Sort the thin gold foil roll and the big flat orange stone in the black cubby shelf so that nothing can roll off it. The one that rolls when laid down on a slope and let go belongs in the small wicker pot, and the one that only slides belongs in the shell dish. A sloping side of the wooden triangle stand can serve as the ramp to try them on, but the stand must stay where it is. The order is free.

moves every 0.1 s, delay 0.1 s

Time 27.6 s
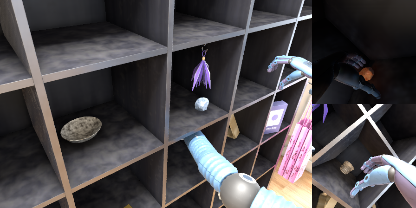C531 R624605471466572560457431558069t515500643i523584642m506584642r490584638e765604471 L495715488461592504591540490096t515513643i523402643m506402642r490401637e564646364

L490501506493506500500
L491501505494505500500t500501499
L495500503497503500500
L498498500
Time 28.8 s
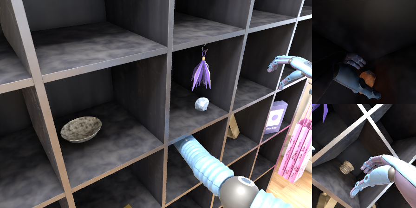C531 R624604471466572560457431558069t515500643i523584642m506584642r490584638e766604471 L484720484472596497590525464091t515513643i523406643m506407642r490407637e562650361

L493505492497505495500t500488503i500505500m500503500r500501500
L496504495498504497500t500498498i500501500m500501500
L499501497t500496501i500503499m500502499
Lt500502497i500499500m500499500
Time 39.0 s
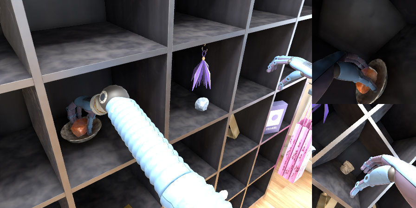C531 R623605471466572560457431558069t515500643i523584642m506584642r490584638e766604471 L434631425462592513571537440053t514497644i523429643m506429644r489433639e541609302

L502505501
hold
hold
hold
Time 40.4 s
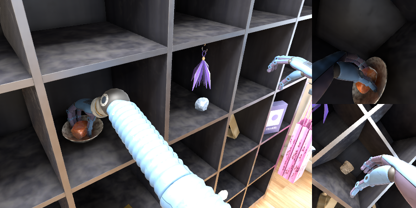C531 R623604471466572560457431558069t515500643i523584642m506584642r490584638e766604471 L434632425462592512571538441053t515497644i523429643m506429644r489433639e540609302

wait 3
Lt501479502i498515496m500512495r501503499
L502499500t500492501i499506499m500505498r500501500
L501501500t500501500i500499500m500499500r500499500
L501502500
Lt500501500
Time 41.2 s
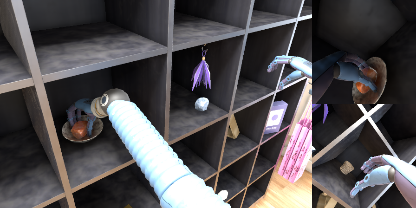C531 R623604471466572560457431558069t515500643i523584642m506584642r490584638e766604471 L434632425462591512571538441055t514497644i523427643m506427644r489432639e540609302

Lt500502500i500500499m500500499r500500499
Lt501504499i500498499m500498499r500498499
Lt501508498i500493500m500495499r500494499
L501501499t502510497i500491500m500492498r500491499
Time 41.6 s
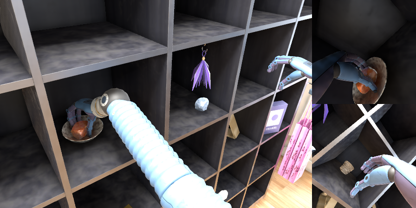C531 R623604471466572560457431558069t515500643i523584642m506584642r490584638e765604471 L435632425462592512571538441058t514497644i523425642m506424644r489429638e540610303

L503493498t502512496i500494500m500493498r500491499
L505484495501500501500t502514496m500497499r500492500
L509478491t501511496
L514477487501500501500
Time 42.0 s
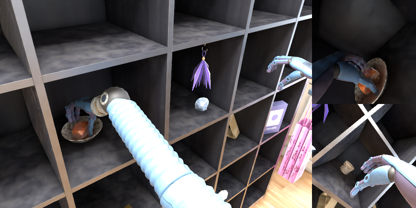C531 R623605471466572560457431558069t515500643i523584642m506584642r490584638e765604471 L435629424461591513571538441075t515508641i523418642m506417642r489418638e540608300

L523476477501499501500e499489472
L531476467t500503498e499489457
L535479460t499498500e498495450
L536486458501499500500t499495501e498500449
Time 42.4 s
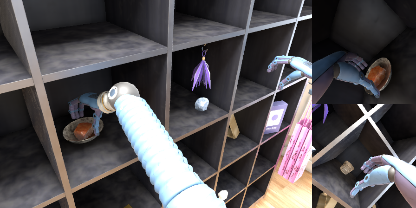C531 R623604471466572560457431558069t515500643i523584642m506584642r490584638e766604471 L443620415460591513571540442077t516510641i523418642m506418642r489417638e540604287

L535492458t499495501e499505450
R501499500 L535493457t500496501e500509451
L534497455501499500500t500497501e501514451
L533498453502499501500t500497501e502518450
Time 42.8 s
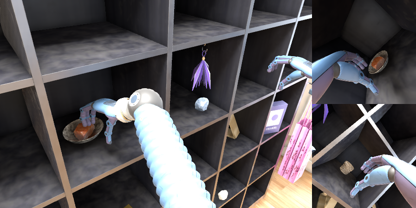C531 R623604471466572560457431558069t515500643i523584642m506584642r490584638e766604471 L460616395459590514571542443071t515503642i523418642m506418642r489417638e540607257

L531500452502499501500t500497500e503522451
L530500453501499501500t500497500e504523455
L528501459501499501500e505522461
L524499467
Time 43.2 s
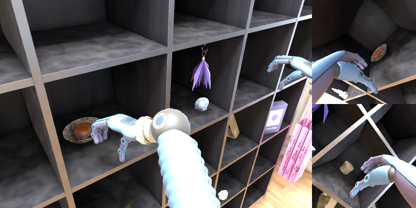C531 R623604470466572560457431558069t515500643i523584642m506584642r490584638e766604471 L472617375456588517571545446066t515499643i523418642m506418642r489417638e542617236

L518497477500500500500
L513497484500500500500
L508497491
hold
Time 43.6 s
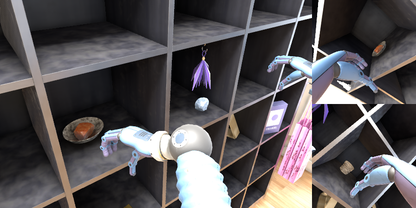C531 R623604471466572560457431558069t515500643i523584642m506584642r490584638e766605471 L479617367455588517571547447066t515499643i523418642m506418642r489417638e544621230

L502498500
hold
hold
hold
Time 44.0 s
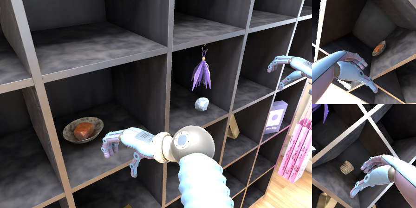C531 R623604471466572560457431558069t515500643i523584642m506584642r490584638e766604471 L479617366456588517571546447066t515499643i523418642m506418642r489417638e544622229

hold
hold
hold
hold
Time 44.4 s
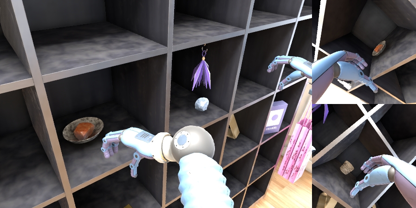C531 R623604470466572560457431558069t515500643i523584642m506584642r490584638e766604471 L479617366456588517571546447066t515499643i523418642m506418642r489417638e544622229

done
